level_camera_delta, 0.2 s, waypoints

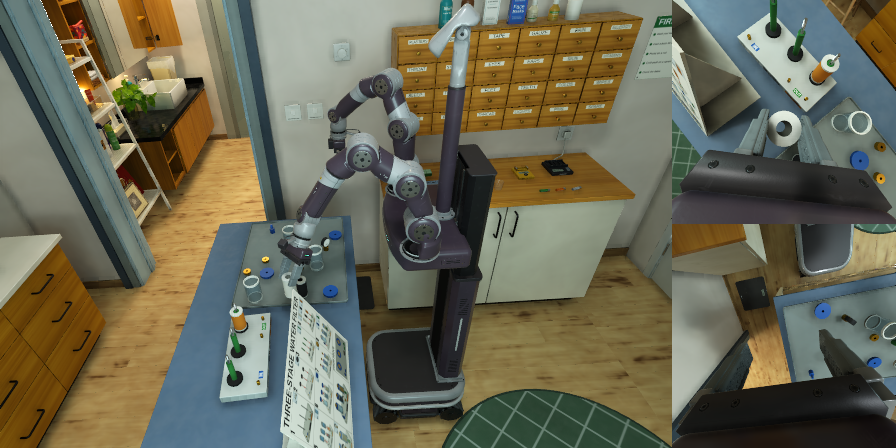R -31 811 1555, 0 100 0, 3 0 -100, 94. L -214 899 941, -38 85 -36, -69 0 72, 42. Base. Camera 1111, -4 59 81, 100 6 0

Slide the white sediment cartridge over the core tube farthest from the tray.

R500500500500500500500 L471480457499496501494 B500500500
